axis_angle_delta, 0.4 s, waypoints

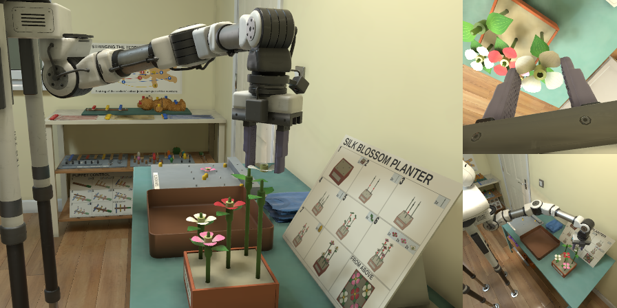R 635 -522 272, 0 -1 -100, 72 -70 0, 47. Base. Camera 434 -1248 466, 19 95 -23, 98 -19 2

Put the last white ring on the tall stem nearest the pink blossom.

position: -0.5 -1.0 -0.9; gripper: 4.1
base: 0.0 0.0 0.0
